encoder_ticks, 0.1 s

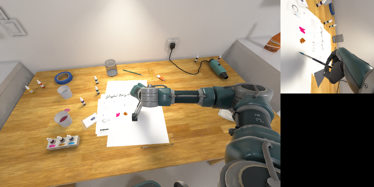R joints 62 54 -84 122 21 -70 33, 524 -156 80, 30 -43 -85, 82 58 0, 0, tips 18 36 107, 19 53 108, 6 44 67, -10 42 60, -21 40 54. Torso joints 677. Base. Head -17 50. Camera 126 -26 614, 61 -19 -77, -29 -96 0
2748,2663,1092,3433,2284,1253,2423,0,18,36,107,19,53,108,6,44,67,-10,42,60,-21,40,54,677,0,0,2048,1855,2616

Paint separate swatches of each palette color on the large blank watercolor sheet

2743,2674,1093,3410,2285,1285,2412,0,18,39,106,20,50,107,6,44,67,-10,42,60,-22,40,54,677,0,0,2048,1855,2616
